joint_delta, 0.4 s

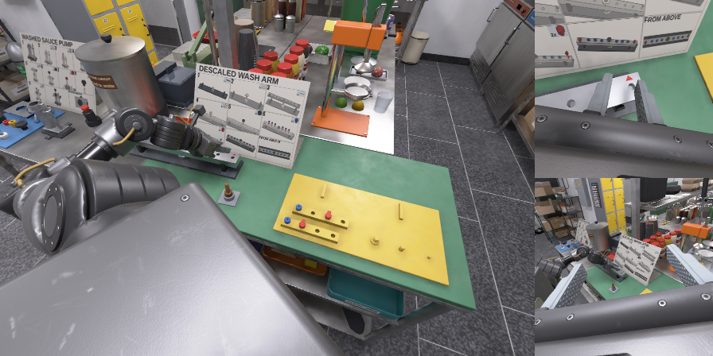R joints 111 38 -55 143 -40 -11 -47, 325 11 581, 20 97 -10, 97 -19 15, 110. L joints -41 50 54 120 -58 -21 -102, 368 605 114, 73 7 -68, 10 -100 0, 32. Torso joints 818. Base. Head 50 49. Camera 100 60 631, 42 50 -75, 76 -64 0

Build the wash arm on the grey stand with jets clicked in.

R499500500500500500499500 L550561405500503585439500 B500500500
